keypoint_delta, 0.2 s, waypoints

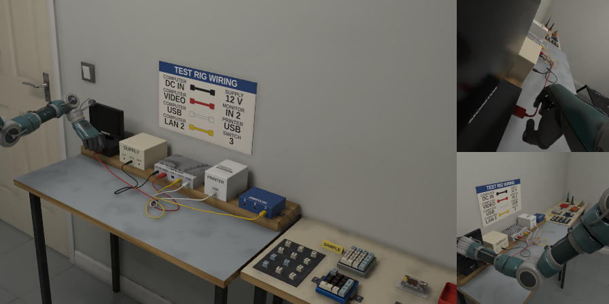R -512 832 1889, 9 99 9, 77 -2 -64, 15, tips 18 26 106, 17 68 108, 6 44 74, -10 41 64, -22 39 59. Base. Camera 903, 2 39 92, 100 -5 0

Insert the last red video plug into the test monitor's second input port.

R491468488495500503502500498t500500500i500500500m500500500r500499501l501500501 B500500500
